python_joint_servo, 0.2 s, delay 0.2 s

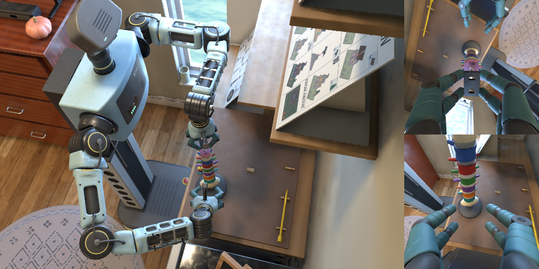R joints 40 67 -61 102 115 -64 5, 399 -195 1006, -12 70 -71, 99 17 0, 51, tips 18 -34 131, 19 33 131, -19 34 131, -19 -33 131. L joints 89 6 -82 99 90 -98 118, 362 -67 1161, -1 0 -100, -90 -43 1, 22, tips 19 20 130, 19 -19 131, -19 -19 131, -19 19 131. Torso joints 853. Base. Camera 589 -631 2257, -19 47 -87, 97 24 -8
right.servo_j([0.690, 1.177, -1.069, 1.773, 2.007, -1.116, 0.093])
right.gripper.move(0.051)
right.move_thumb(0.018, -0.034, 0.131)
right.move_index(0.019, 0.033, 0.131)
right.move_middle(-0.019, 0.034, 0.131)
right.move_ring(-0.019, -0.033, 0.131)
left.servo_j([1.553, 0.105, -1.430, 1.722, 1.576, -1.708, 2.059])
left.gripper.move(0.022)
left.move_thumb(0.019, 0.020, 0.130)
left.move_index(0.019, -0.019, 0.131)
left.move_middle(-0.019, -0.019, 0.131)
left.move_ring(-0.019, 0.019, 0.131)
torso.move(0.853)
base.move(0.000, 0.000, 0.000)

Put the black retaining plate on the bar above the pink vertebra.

right.move_index(0.019, 0.034, 0.131)
left.servo_j([1.548, 0.081, -1.437, 1.689, 1.565, -1.699, 2.049])
left.gripper.move(0.008)
left.move_thumb(0.019, 0.009, 0.127)
left.move_index(0.019, 0.000, 0.123)
left.move_middle(-0.019, 0.000, 0.124)
left.move_ring(-0.019, 0.000, 0.124)
